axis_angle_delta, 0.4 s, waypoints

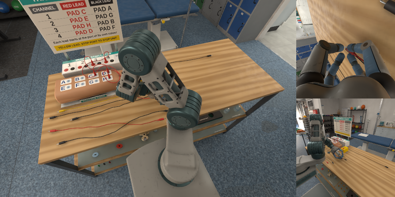R 449 -123 872, 16 -78 -60, 60 56 -57, 19, tips 0 -19 156, 19 0 156, 0 19 156, -17 0 155. Base. Head -18 56. Camera 8 141 1526, 53 -17 -83, -31 -95 0

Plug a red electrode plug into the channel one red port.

position: 0.3 0.1 0.3; rotation: 0.36 -0.88 0.30 0.7; gripper: 1.7; thumb: 0.0 0.0 0.0; index: -0.2 0.0 -0.1; middle: 0.0 -0.2 0.0; ring: 0.1 0.0 0.0
base: 0.0 0.0 0.0
head: 0.1 0.0
